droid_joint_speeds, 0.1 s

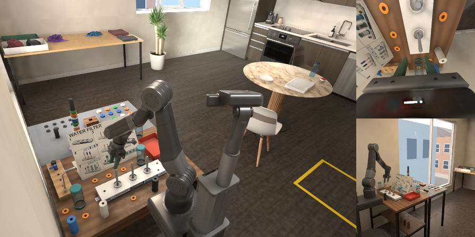R joints -33 26 105 22 42 104, 398 214 203, -1 30 -95, -100 -4 -1, 44. Torso joints 479. Base. Camera -510 480 1141, 66 -50 -56, -55 -83 8

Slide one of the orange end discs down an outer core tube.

[0.57, 0.65, -0.45, 1.02, -0.10, -1.05, 0.52, 0.000, 0.000, 0.000, 0.00]
